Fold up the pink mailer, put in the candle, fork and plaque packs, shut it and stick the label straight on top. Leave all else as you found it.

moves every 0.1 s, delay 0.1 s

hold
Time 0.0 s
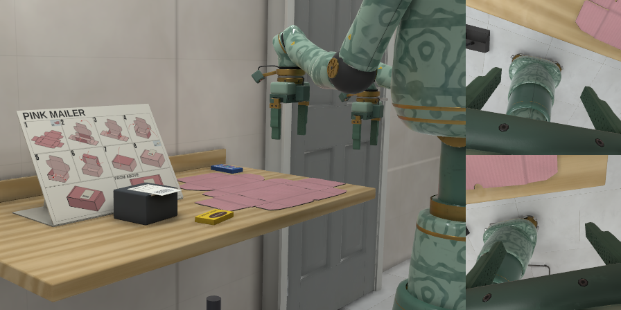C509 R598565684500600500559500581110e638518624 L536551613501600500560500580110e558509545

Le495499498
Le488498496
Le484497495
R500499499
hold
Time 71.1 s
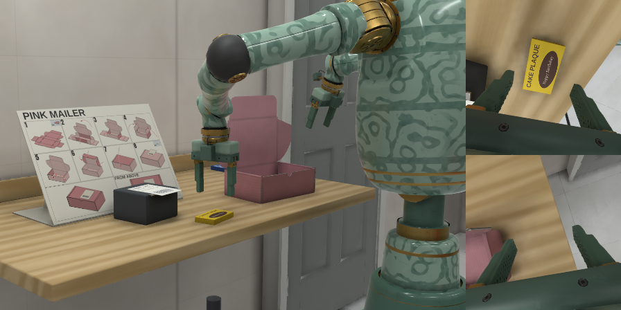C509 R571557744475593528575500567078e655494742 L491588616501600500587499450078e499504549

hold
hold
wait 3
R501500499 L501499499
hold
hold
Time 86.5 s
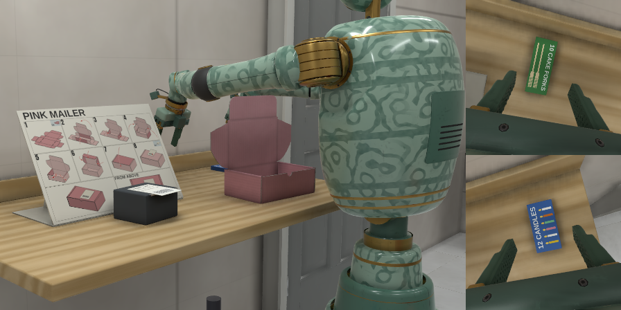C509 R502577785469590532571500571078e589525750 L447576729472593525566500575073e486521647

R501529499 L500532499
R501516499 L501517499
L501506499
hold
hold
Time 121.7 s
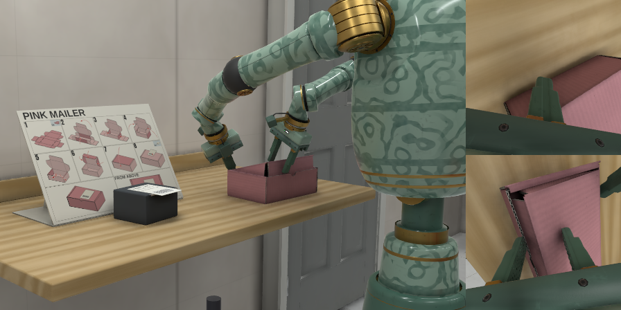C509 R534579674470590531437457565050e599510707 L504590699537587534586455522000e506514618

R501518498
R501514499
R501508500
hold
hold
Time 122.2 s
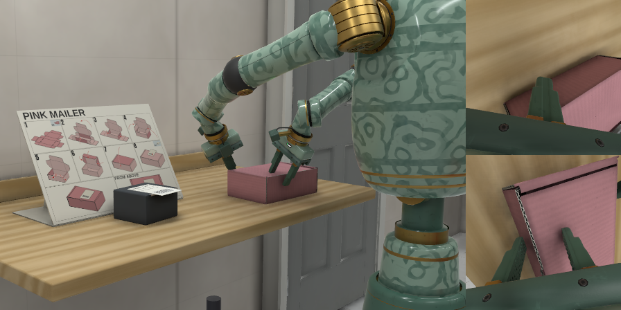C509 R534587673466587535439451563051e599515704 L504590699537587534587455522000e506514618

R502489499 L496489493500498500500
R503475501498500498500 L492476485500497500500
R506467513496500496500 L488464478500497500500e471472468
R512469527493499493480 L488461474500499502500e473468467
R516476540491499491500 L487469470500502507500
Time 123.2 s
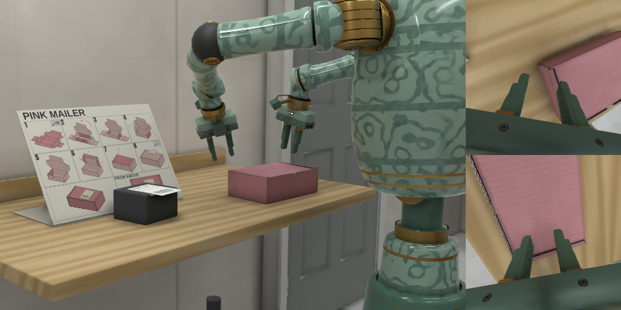C509 R544569699486598514430480569030e616501723 L495574676516593533596477518040e488495591

R514488539491500491500 L491503468500506518500
R510491528494500494500 L491503468500506518500e496491476
R506495515497500496500 L491503468500505517500e497493475
L491502469500505517500
R501499500500500500500 L491501470500506517500
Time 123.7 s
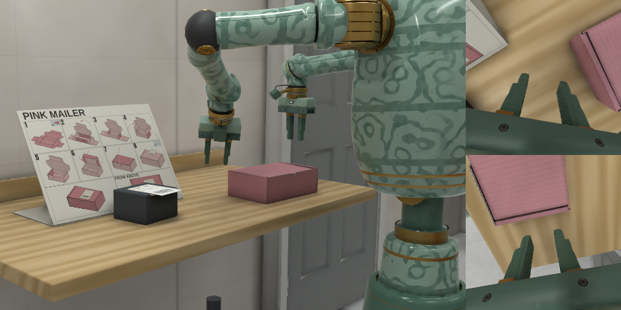C509 R551564717500600500428500570030e622497727 L490575659489594533599509508040e486490577

L491502470500506517500
R500500500 L491502470501506518500
L492501469501506518500
L491500469500505518500
L491500470500505517500
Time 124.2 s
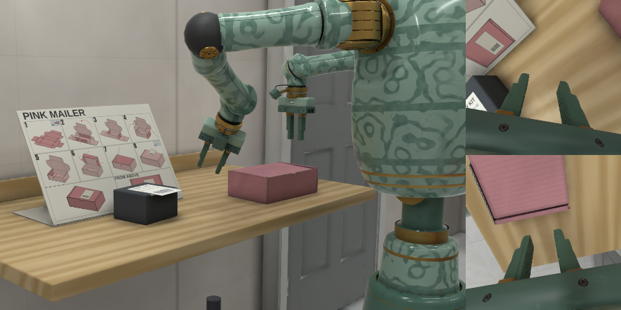C509 R551564717500600500428500570030e622497727 L485576643463585537591541497040e487493562

L492501470500505517500
L492501470501506518500
L492500470501506518500
L492500470501505518500
L492500470501505518500
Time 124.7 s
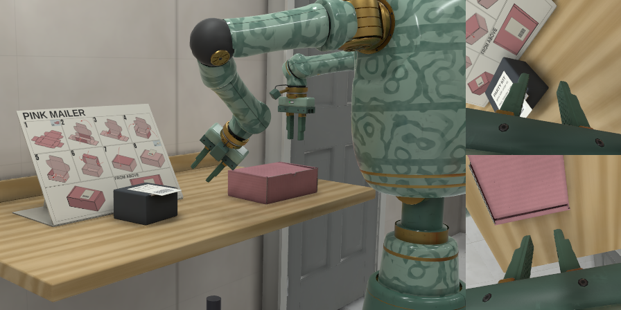C509 R551564717500600500428500570030e622497727 L481576626442570542573568488040e491497548

L493500470500506517500e514508473
L493499470500506517500e513505475
L492499469501505518500
L492499471501505518500
L491501474500506517500
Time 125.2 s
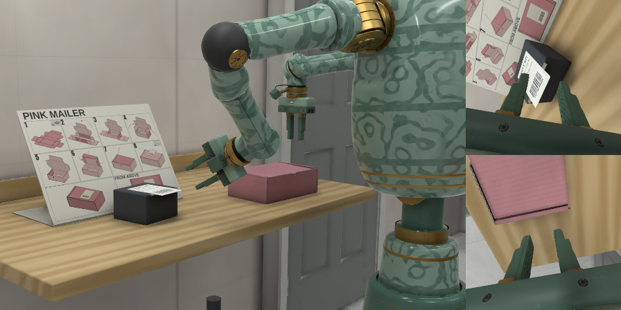C509 R551564717500600500428500570030e622497727 L477576610427548549545587482040e497499535

L487506488500504511500
L484509501501502505500
L489507505500500502500
hold
L500499500500500500500
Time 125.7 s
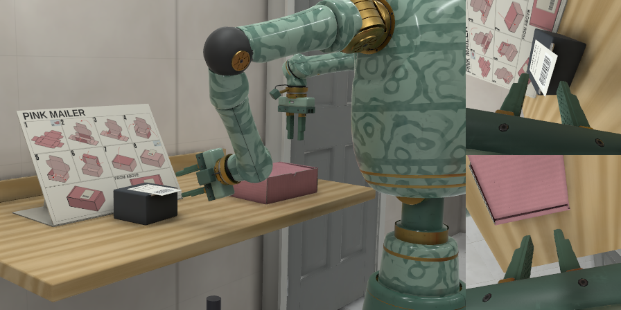C509 R551564717500600500428500570030e622497727 L470579604423534554528594480040e498501535

hold
hold
L493503505
L485506509
L482508510
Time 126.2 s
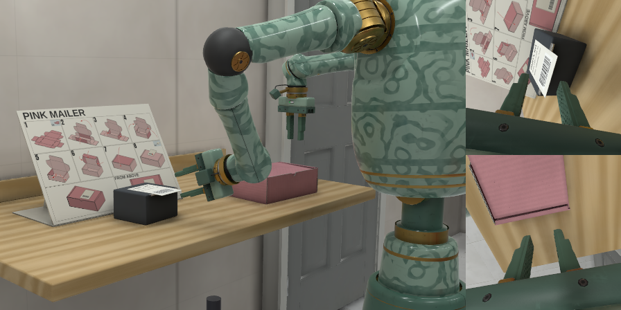C509 R551564717500600500428500570030e622497727 L469580605423534554528594481040e498502536

L484507508
L491503505
hold
hold
hold
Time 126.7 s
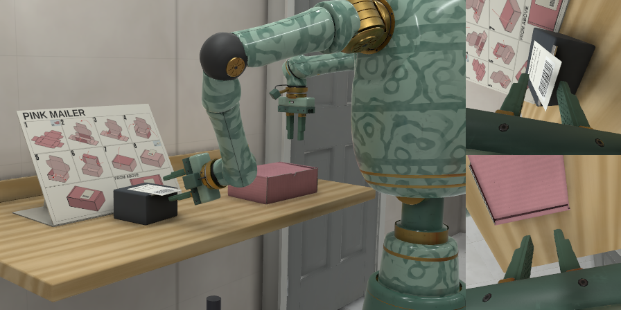C509 R551564717500600500428500570030e622497727 L462582609423534554528594481040e496503540

L500500500500500500460
hold
hold
hold
hold
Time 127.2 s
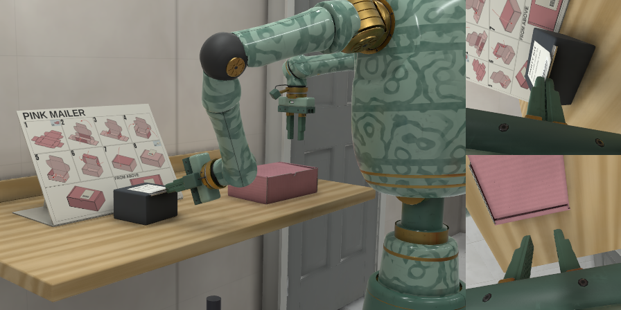C509 R551564717500600500428500570030e622497727 L462582609423534554528594481000e496503540

hold
L500497499
L500491500
L498485501
L497482503
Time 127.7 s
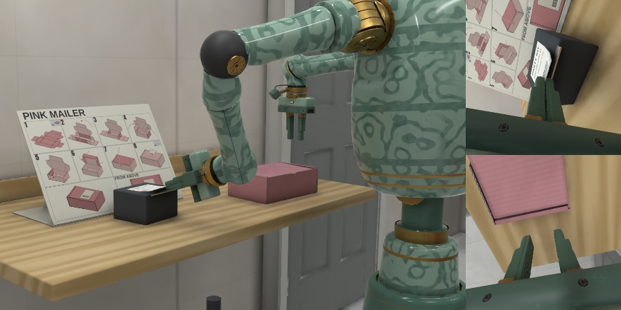C509 R551564717500600500428500570030e622497727 L462580609423534554528594480000e496503539

L496480503
L494476504
L495476504
L497478503
L498484502
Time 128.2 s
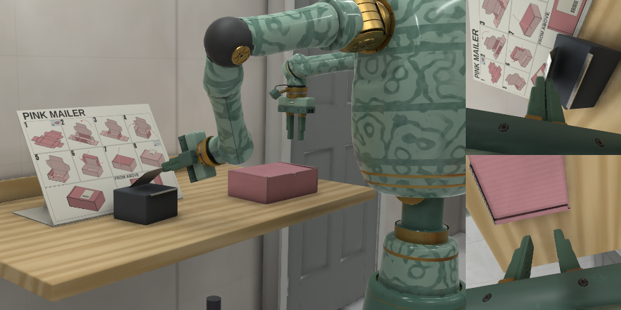C509 R551564717500600500428500570030e622497727 L460569611423534554528594480000e498497533

L499492501
hold
hold
L500500499
L505500504
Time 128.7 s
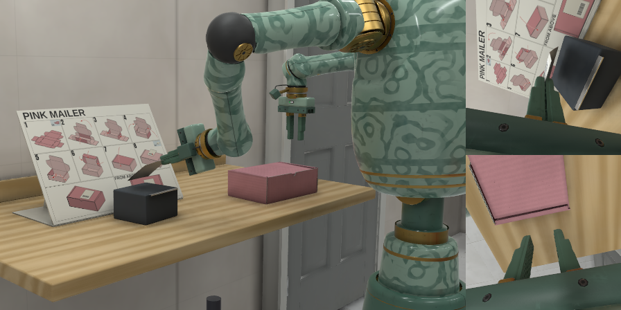C509 R551564717500600500428500570030e622497727 L459566611423534554528594481000e499495531

L514500513500501500500
L524499523500502500500
L533499530500502500500
L537500534500502500500
L538500536500502500500e489520534
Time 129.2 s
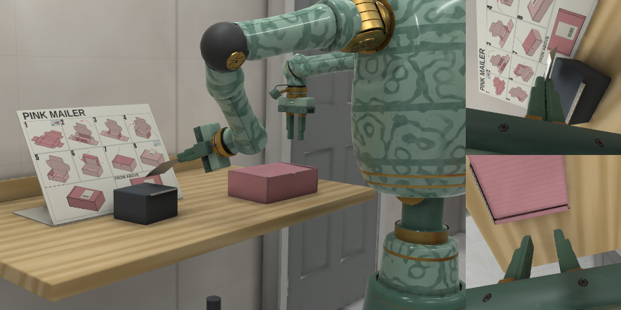C509 R551564717500600500428500570030e622497727 L471566622424534556528594480000e496499537

L537499536500502501500e491521537
L538499535500502501500e494523538
L538500534500502500500e498525538
L538499536500503500500e501526538
L538499536500503500500e505527539
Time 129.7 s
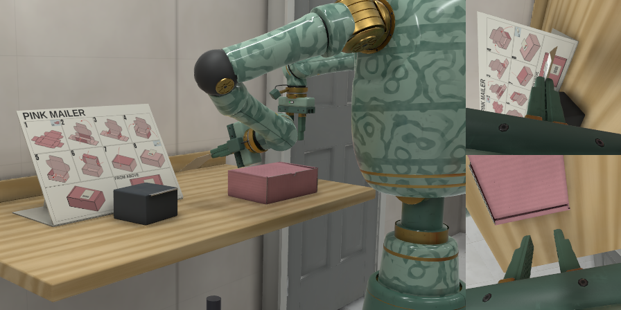C509 R551564717500600500428500570030e622497727 L491566642427534559526594478000e492511556

L538500535e509528540
L538500535500502500500e512527539
L538499535500503500500e515526538
L538499535501503500500e518524539
L538499535501502500500e521523538
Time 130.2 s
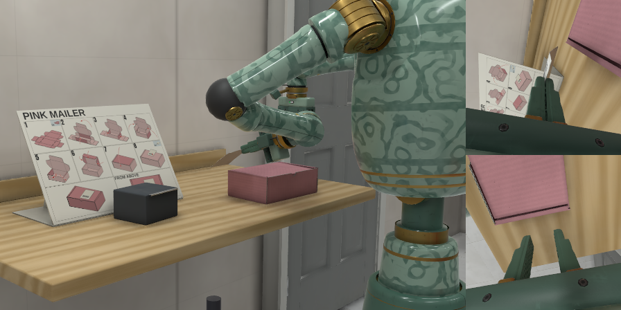C509 R551564717500600500428500570030e622497727 L511565661429534562525594477000e497526578

L538499535500502500500e524520538
L538500535500503500500e526517537
L538499535500503500500e527514536
L538499535500503500500e529512536
L534500531e526508531
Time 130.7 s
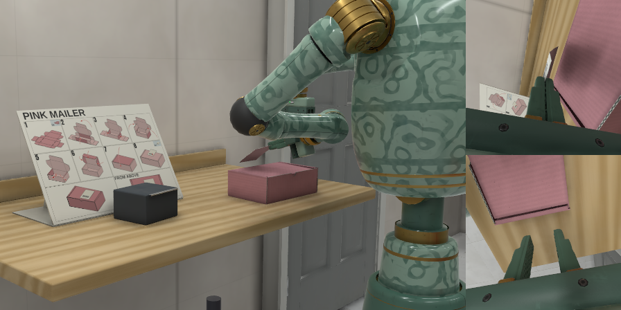C509 R551564717500600500428500570030e622497727 L531565681432534565524594476000e511536599

L527500524500502500500e521504524
L517499515
L507499506
hold
hold
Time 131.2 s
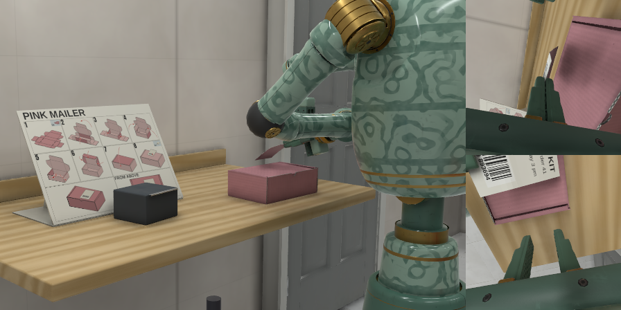C509 R551564717500600500428500570030e622497727 L541565690433534566524594476000e521539610

hold
L500507499
L499514497
L500515496
R499500498 L502513495
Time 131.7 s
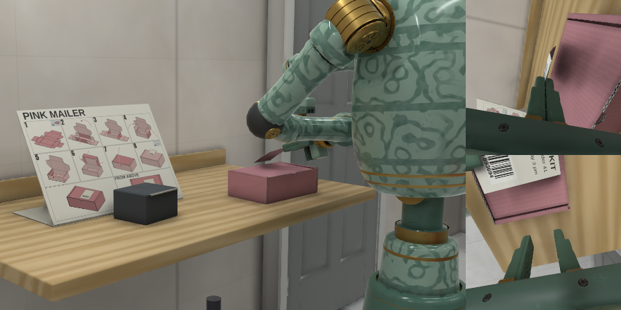C509 R551564717500600500428500570030e622497727 L540569689433534566524594476000e521539609

R491503490 L504512495500501499500
R481508481 L505512495
R472512471 L504512496500500500500
R467515465 L503512496e504502501
R469522467500500499500 L503511497
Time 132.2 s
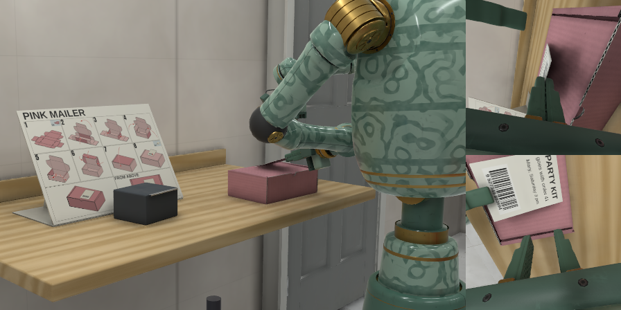C509 R542568708500600500428500570030e614500722 L542576687434534566524594476000e522542608

R474528473499501499500 L502510498
R483527482498500499500 L501510499
R491522490 L501509499
R497517496500500500500 L501505499
R500514499
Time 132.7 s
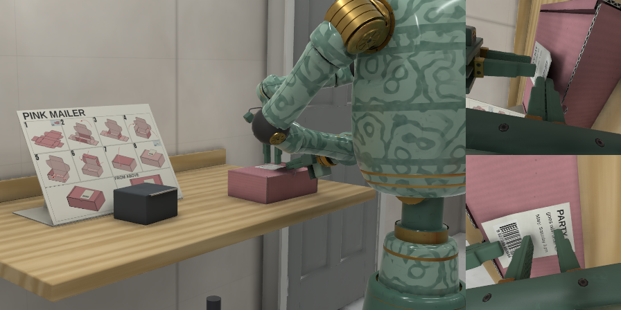C509 R532581698503600498428504570030e600508709 L543582687434534566524594476000e524543608

R500508500503500504500
R500506499506500507500 L502500499500500500510
L507496493
L513492486500501499500
R500504502501500501500 L513490482500504498500
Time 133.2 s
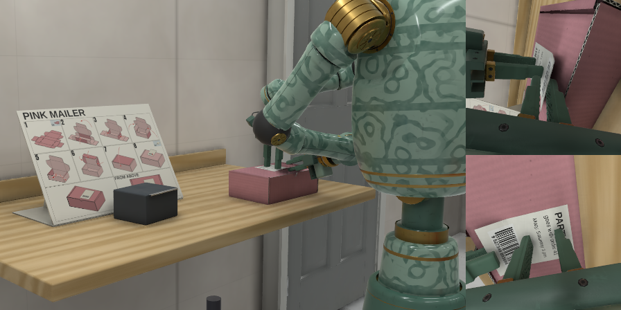C509 R532583697497600502428496570030e602509710 L544581685434534567524594476010e524543607

R501503501 L504491483500507497500
R503497500499500499500 L494493486501511496500e468481490
R506490496498500497500 L488494487502515495500
R512489488500500500500 L484494485501516494500
R517493482503500503500 L482493482500517493520
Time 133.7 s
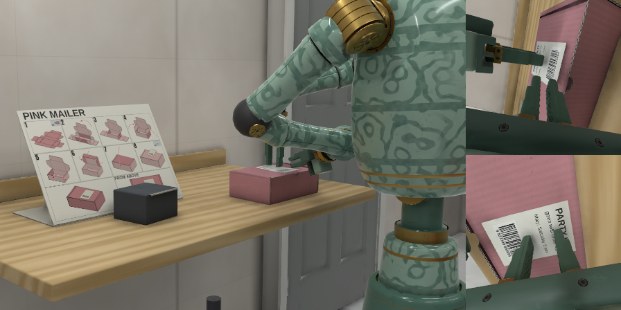C509 R533581696498600501428498570030e602508711 L544577676451537579526593473010e513537601

R515501486503500503500 L478492479499517493500e457448477
R508507493 L473491477499516494500e461448467
R503511497 L475492479499513495500e472460461
R501511499501500500500 L481493483499510496500e482473463
R501506499 L490496491500506498500
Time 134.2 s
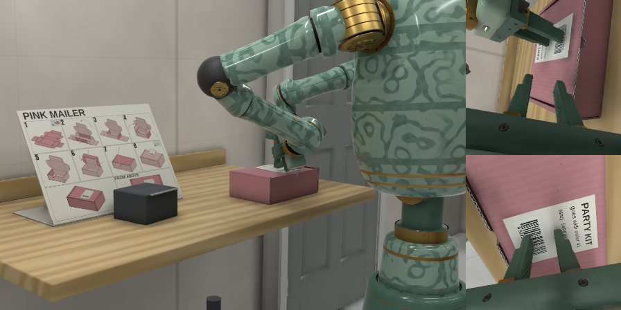C509 R538583691495600505429493570030e606509714 L532573665478542588527589464030e492514585

L497499497
hold
hold
hold
R501493500498500498500 L500500500500500500520
R503480501496500496500
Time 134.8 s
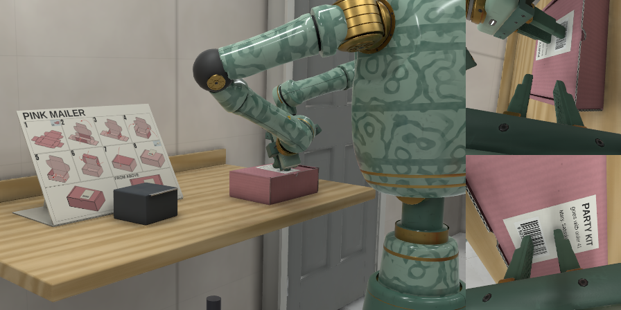C509 R538583691495600505429493570030e606509714 L530572664481542589527589464030e490510580

R513471507497500497500 L500499500
R526470513498500498520
R535472517e531477525
R539476519499500499500
R540478519
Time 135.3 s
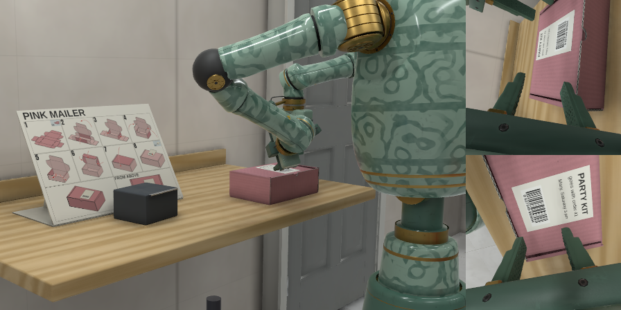C509 R548570696499600501428499570050e614500722 L530572664481542589527589464050e490510580

R539480519
R532483516
R524488511
R513493505
hold
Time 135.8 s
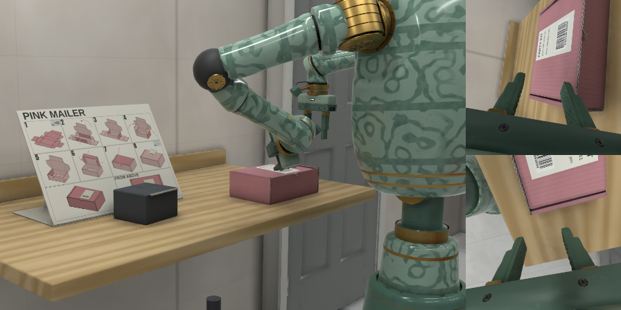C509 R566561705499600500428499570050e632493731 L530572664481542589527589463050e490510580

hold
hold
L498494494500500500530e498499488
R501500500 L495487488e497497474
L492480481e497493462
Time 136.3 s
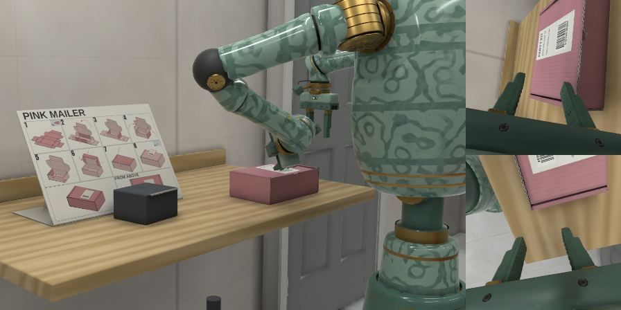C509 R567561705500600500428500570050e633492731 L530571663481542589527589463052e490510578

L490477479e498488460
L491480481e500488465
L494485487e502493473
L497493494e502498484
L499498498
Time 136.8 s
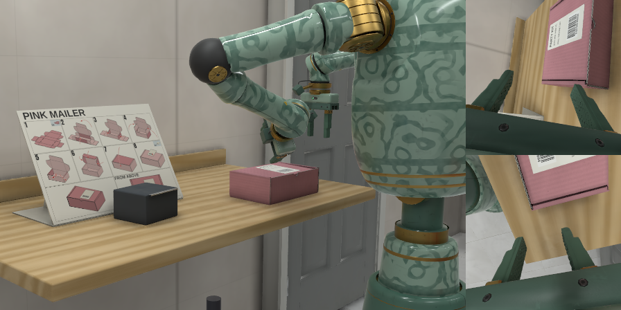C509 R567561705500600500428500570050e633493731 L526561654481542589527589463080e490505559

hold
hold
R500499500
hold
hold
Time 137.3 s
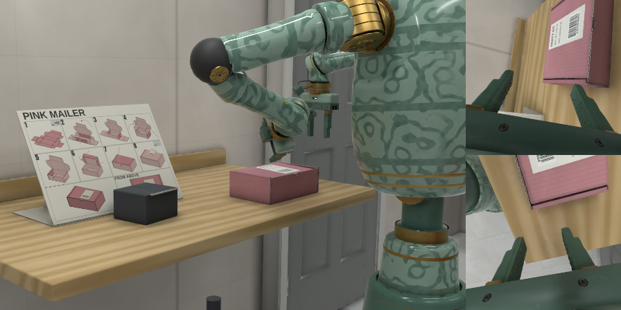C509 R567561705500600500428500570050e633492731 L525561653481542589527589463080e490505558

hold
hold
hold
hold
hold
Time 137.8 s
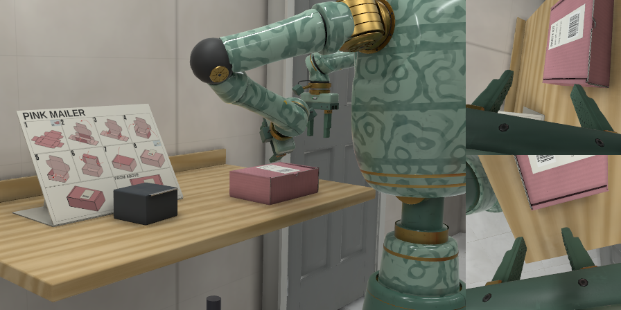C509 R567561705500600500428500570050e633492731 L525561653481542589527589463080e490505558

done
